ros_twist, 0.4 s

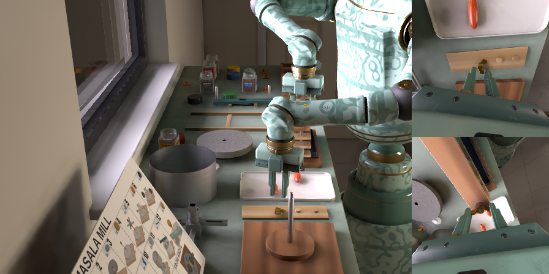R 372 98 166, 1 2 -100, -78 63 0, 41. L 552 338 72, 1 -1 -100, -77 63 -2, 20. Base. Camera 1072 1487 774, -26 -88 -40, -95 29 -4

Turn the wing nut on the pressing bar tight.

right_twist: {linear: {x: 0.000, y: 0.000, z: 0.000}, angular: {x: 0.00, y: 0.01, z: -0.02}}
right_gripper: {position: 0.056}
left_twist: {linear: {x: 0.000, y: 0.000, z: 0.000}, angular: {x: 0.00, y: 0.00, z: 0.00}}
left_gripper: {position: 0.020}
cmd_vel: {linear: {x: 0.000, y: 0.000}, angular: {z: 0.000}}
